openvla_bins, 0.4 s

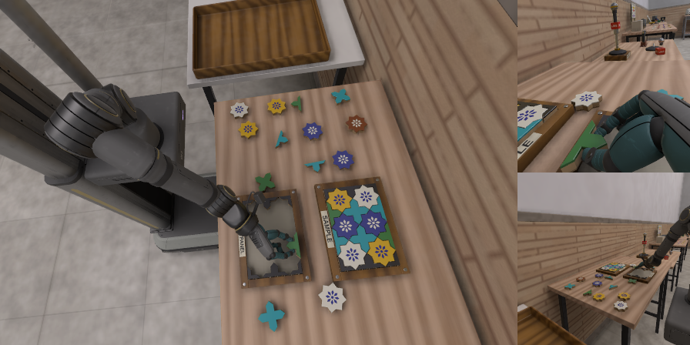R 81 190 668, 84 16 52, 9 90 -43, 7, tips 15 26 104, 14 52 105, 6 38 52. Base. Camera 1586, -8 -40 -91

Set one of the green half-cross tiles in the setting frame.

128 130 134 127 134 125 0 128 128 128 128 128 128 128 128 128 128 128 128
